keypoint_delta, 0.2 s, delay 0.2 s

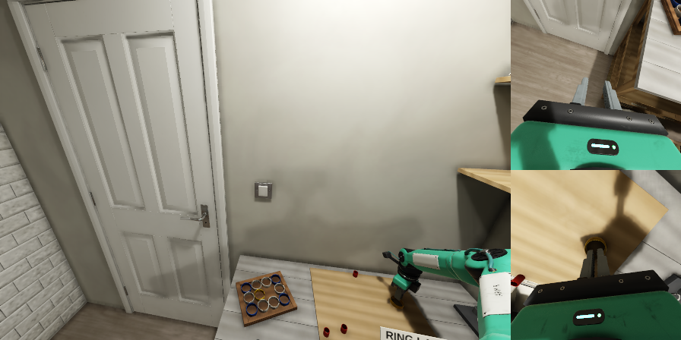R 622 788 542, 1 100 0, 87 0 49, 7. L -330 742 176, -1 73 68, 100 1 1, 30. Base. Camera 1605, 0 35 94, 100 0 0

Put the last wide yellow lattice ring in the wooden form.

R500525499495500497503500501 L500500500 B500500500
